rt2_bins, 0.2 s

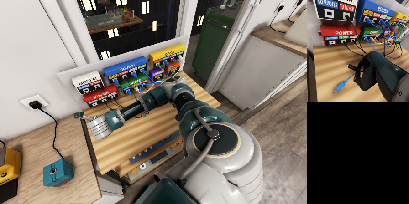R 501 -133 80, 28 14 -95, 46 -89 0, 0, tips 17 38 105, 19 53 106, 6 45 62, -10 42 56, -22 41 51. Base. Head -46 52. Camera 106 -58 672, 43 -44 -79, -72 -70 0

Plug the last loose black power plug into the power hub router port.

0 138 132 125 130 125 100 255 128 128 128 128 128 128 128 128 128 128 128 128 128 128 128 128 128 128 128 128
